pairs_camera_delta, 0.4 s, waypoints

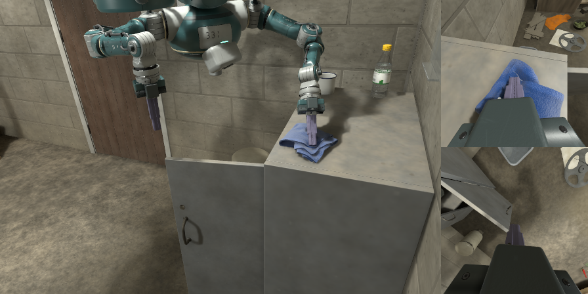R -185 -63 931, 7 87 49, -93 23 -29, 0. L 292 -16 1016, -1 98 -22, -99 2 12, 0. Camera 1435, -7 -87 -49

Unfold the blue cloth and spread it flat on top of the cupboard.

R: position x=+0 y=+0 z=+0 | L: position x=-17 y=+2 z=+0 rotation rx=+1.2 ry=+12.3 rz=+6.5 grip=+5
